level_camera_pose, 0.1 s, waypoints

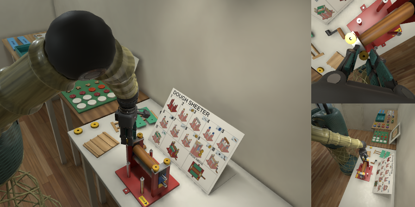R -87 721 765, 0 100 0, -22 0 -97, 29. Base. Camera 913, 2 58 82, 100 -3 0
R478680441500600500478500403029 B500500500

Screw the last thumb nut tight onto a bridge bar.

R479680441499600500561500421029
